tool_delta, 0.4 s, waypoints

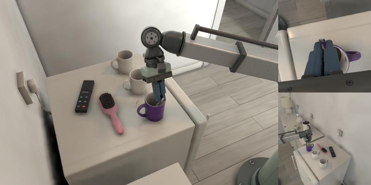R 69 581 554, 16 90 -41, -92 -1 -38, 8. Camera 1563, -1 71 71, 100 1 0

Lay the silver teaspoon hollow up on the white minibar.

R544491420491495496492
